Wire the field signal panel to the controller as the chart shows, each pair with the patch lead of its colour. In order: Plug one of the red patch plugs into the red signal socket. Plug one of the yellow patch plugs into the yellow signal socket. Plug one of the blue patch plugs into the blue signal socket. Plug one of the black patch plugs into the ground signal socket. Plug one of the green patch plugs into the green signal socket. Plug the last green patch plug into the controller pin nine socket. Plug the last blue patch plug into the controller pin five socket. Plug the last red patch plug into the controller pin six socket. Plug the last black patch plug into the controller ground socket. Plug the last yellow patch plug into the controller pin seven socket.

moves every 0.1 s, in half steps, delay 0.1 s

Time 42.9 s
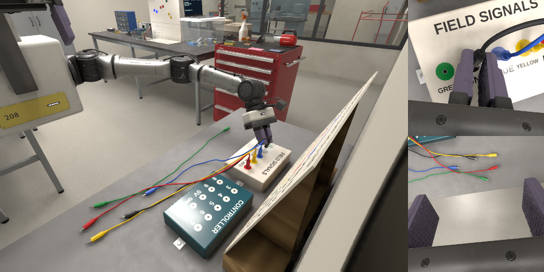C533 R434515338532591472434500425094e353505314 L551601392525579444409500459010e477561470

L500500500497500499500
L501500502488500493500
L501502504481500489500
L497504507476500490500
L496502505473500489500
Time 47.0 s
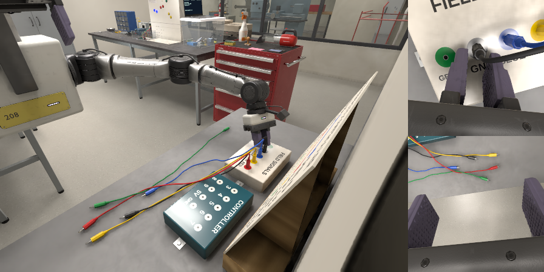C533 R434515338532591472434500425094e353505314 L550606396518590461409501459020e477560463

hold
hold
hold
L497484507
L494468513
L491450523501502502500
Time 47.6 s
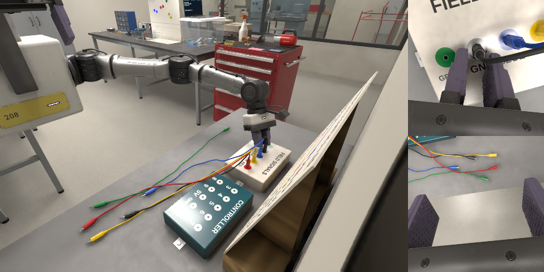C533 R434515338532591472434500425094e353505314 L550605396518591461409501459020e477559463

L487442531507506503524
L480430542520516508500
L475430556534526511500e499446496
L469444564545534513500
L460466570551540512500
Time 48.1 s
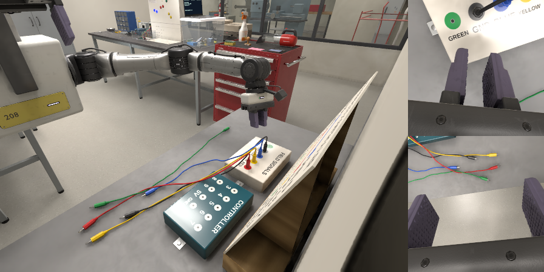C533 R434515338532591472434500425094e353505314 L546589405510595472405501469020e477550468

L457486572554542509500
L455494573555542507500
L459496571556540501500
L457498569557542498500
L456500568556542494500e493482543
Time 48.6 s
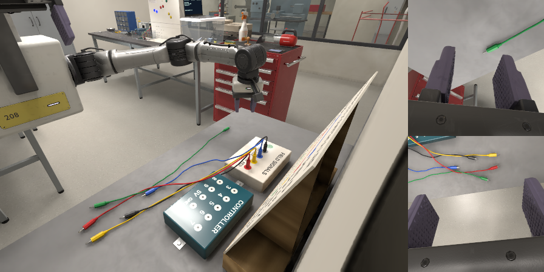C533 R434515338532591472434500425094e353505314 L535584423502599517400501505044e476543473

L455504566555540489500e488482551
L457510565555540485500
L459522561553542482500
L465538552550542478500
L473554539547540476500
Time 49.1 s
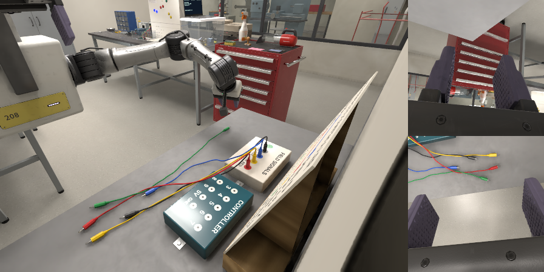C533 R434515338532591472434500425094e353505314 L524586440527579556409501542044e473541486

L488564522538532477500
L502568506528526481500
L508560497517516486500
L508548494509508492500e507512478
L506528498505504497500
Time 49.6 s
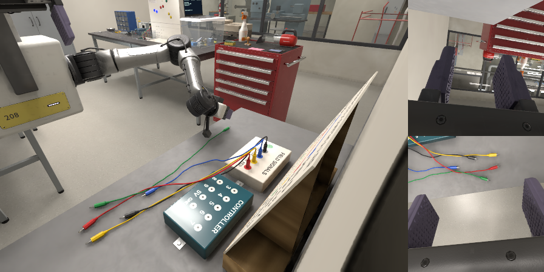C533 R434515338532591472434500425094e353505314 L522601445555552565424500565044e473547488

hold
L500502500
hold
L501502497498500501475
L504516495498502501500
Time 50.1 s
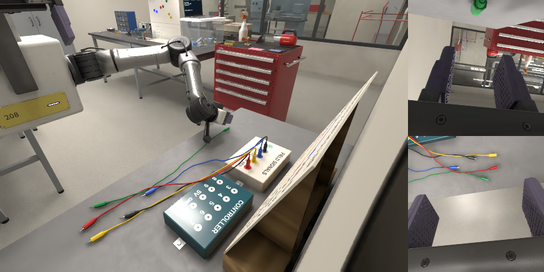C533 R434515338532591472434500425094e353505314 L522605445557550565425500566044e474548486

L506534491500504500500
L504544492500506500500
L501544494
L500536500
L501528502
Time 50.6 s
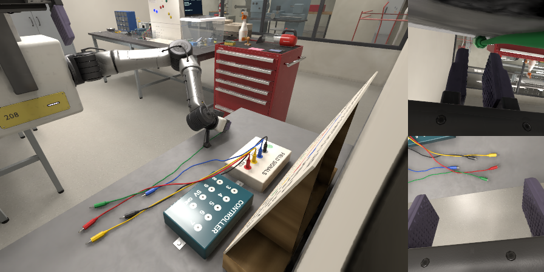C533 R434515338532591472434500425094e353505314 L523614443559550563427500568019e475551483

L500514500
hold
hold
L499504498498502501481
hold
hold
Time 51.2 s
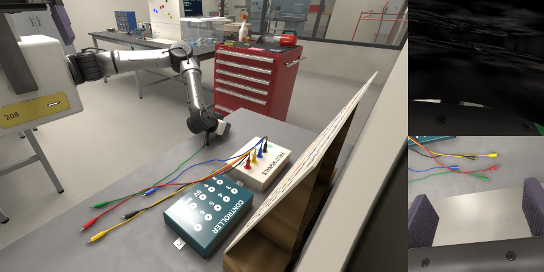C533 R434515338532591472434500425094e353505314 L523616444559550563427500569020e475553482

hold
hold
L500504500499500498500
hold
hold
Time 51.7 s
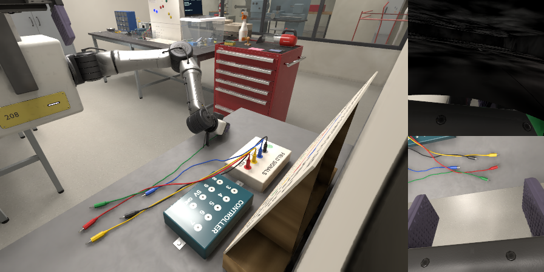C533 R434515338532591472434500425094e353505314 L523616444559550563427500569011e475553483

hold
hold
L502488499498500501500
L502470499497496502500
L507444496489488509500
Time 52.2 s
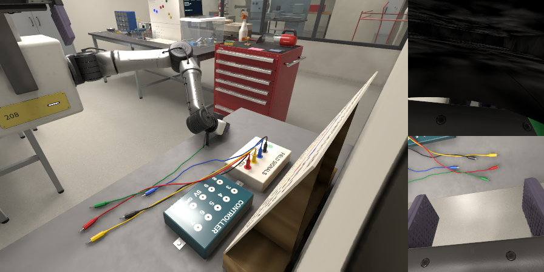C533 R434515338532591472434500425094e353505314 L523615443559551563427500569010e475552483

L512430492480478516500
L523428477470466523500e500468486
L532438464462458526500e504472463
L538448453456454525500
L541458453454454521500
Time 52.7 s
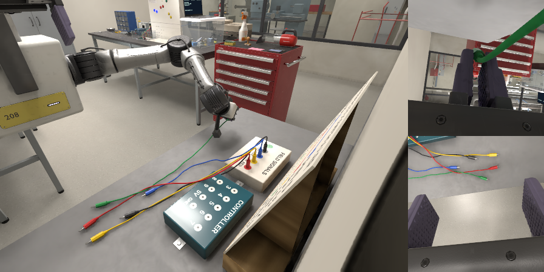C533 R434515338532591472434500425094e353505314 L528600439535571561413500550010e475546481

L539468454452454515500
L539474454450454512500
L538480456450454507500
L538482456450454505500
L534486458451454499500
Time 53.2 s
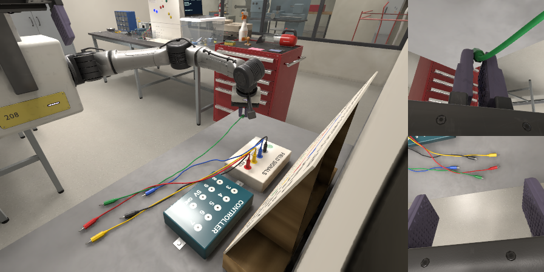C533 R434515338532591472434500425094e353505314 L538591427503595531400500510010e476546468

L532486457451454495500
L530490458450454490500
L530492458451454487500
L532498457452454482500e501510538
L530504456452454479500e500510546
